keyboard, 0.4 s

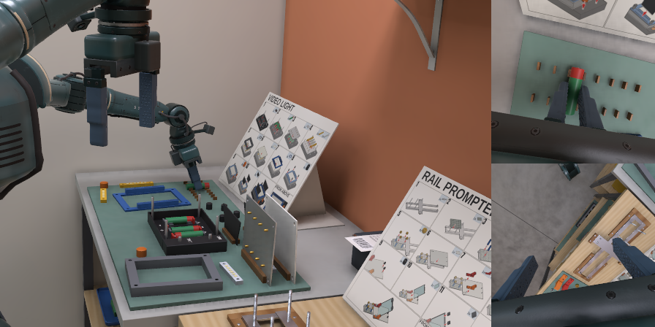R -149 210 882, 0 100 0, 36 0 93, 110. L -110 594 1840, 30 95 10, 32 0 -95, 17. Base. Camera 620, 1 28 96, 100 -4 0

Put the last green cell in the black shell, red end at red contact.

L> r32 x17
